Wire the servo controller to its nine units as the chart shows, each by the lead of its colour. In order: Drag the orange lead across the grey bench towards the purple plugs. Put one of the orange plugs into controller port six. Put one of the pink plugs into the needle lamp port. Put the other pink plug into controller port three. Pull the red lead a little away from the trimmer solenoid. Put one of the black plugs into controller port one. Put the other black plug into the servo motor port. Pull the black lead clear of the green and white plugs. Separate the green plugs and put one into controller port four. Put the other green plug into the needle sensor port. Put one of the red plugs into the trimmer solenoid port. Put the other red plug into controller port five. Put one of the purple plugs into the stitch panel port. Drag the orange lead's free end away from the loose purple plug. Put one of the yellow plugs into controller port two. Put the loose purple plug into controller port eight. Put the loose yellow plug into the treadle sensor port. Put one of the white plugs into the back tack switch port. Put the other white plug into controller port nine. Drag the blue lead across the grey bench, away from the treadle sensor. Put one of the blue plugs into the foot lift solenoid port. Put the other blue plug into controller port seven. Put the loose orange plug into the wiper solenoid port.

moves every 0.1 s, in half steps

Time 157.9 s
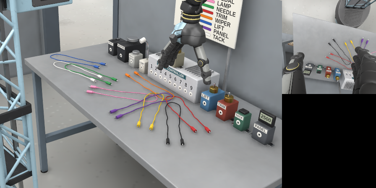C527 R544635571500600500428500569152t500408676i530590678m500590678r470590678e504458561

hold
Ri500503499r500503499
Ri500513494r500513494
Ri500520490r500520490
Ri500528482r500528482
Ri500522485r500522485
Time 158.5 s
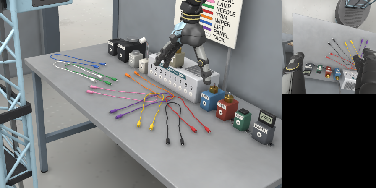C527 R544635571500600500428500569152t500407676i530613666m500590678r470613666e504458561

Ri500515489r500515489
Ri500508494r500508494
hold
hold
R498504511t500504500m500497500
R494510527501498499500t500507500m500493500
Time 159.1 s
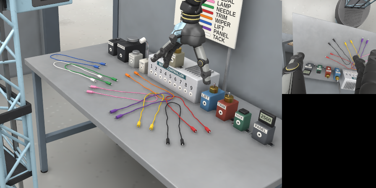C527 R544636572500600501428500569152t500409676i530624658m500588678r470624658e504458561

R487518556504496498500t500510500m500490500
R482528583505494497500t500511500m500489500
R477536603508492497500t500510499m500490499
R475540615508490497500t500508499m500490499
R475540617510490495500t500507499m500490499
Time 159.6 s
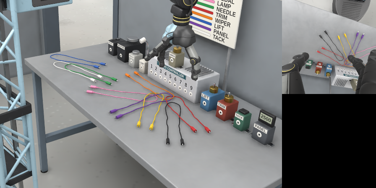C527 R539644597502600507423498564124t500424676i530624658m500571678r470624658e508463574

R475540617510492495500t500506500m500489500
R475540617510492495500t500507500m500489500
R474540619508490497500t500507500m500488500
R474540619510490498500t500508500m500488500
R475540617511492497500t500509500m500488500
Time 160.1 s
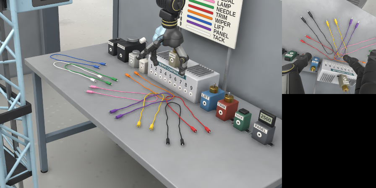C527 R532655628504599515419495558099t500433676i530624658m500555678r470624658e512473595

R476538616511492497500t500509500m500488498
R475538617510492495500t500509500m500488492
R474540619508492497500t500509500m500488487
R474540619510490498500t500509500m500489485
R477536609510492498500t500510500m500490489
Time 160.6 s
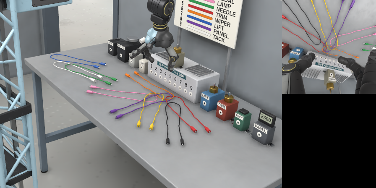C527 R525665659505597523414492551067t500445676i530624658m500535663r470624658e513484616

R479532592508494497500t500510497m500490495
R484524572507494498500t500511492m500490499
R488516549t500511487m500490500
R496508523504498498500t500511484m500494499
Rt500510488m500494499
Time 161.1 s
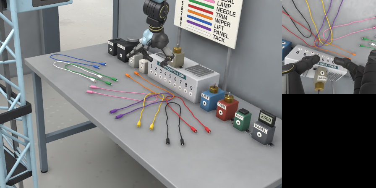C527 R523670673505596527413491548037t500462662i530624658m500523660r470624658e511492627

R499500501t500509493
Rt500507498
Rt500506500
R500502500t500505501
R500514500t500506501e504516493
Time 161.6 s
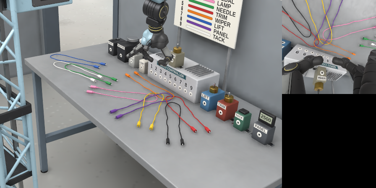C527 R522671673506596528413491548024t500472658i530624658m500520660r470624658e511492627

R500530500e504532493
R500546500t500505500e503546497
R501554501t500501499m500498499e503552503
R500548500t500503498i500498501m500493497r500498501e501548501
R500542500t500501500i500501499m500500501r500501499e500542500
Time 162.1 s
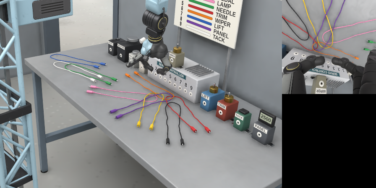C527 R523683673506596528413491548016t500477657i530621660m500516658r470621660e512503626

R499540499t500501500m500500501e500540500
R499540499t500501501m500504502e500540500
R500532500i500504496r500504496e497532497
R500516500e497516495
Ri500503497r500503497e497504497
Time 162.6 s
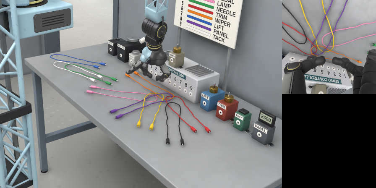C527 R522690673506596528413491548018t500478658i530621660m500519660r470621660e512512626

Ri500504496r500504496
hold
hold
R494502513500492500500
R485502529500482500500
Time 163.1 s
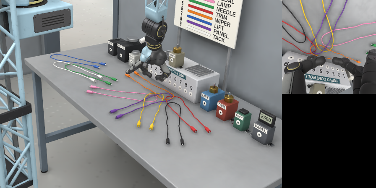C527 R522690675505596528411491544018t500478658i530621660m500519660r470621660e512512626

R470506554500468500500
R460508574500458500500
R452508586499450501500
R450510592499446501500
R450510595500444500500
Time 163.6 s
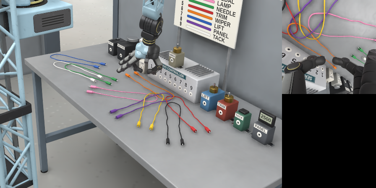C527 R510692695492596527400491504018t500478658i530621660m500519660r470621660e511518632

R450510595500444500500
R450512595501444501500
R452516592501446501500e504560522
R463524580501454501500
R472530567500464500500
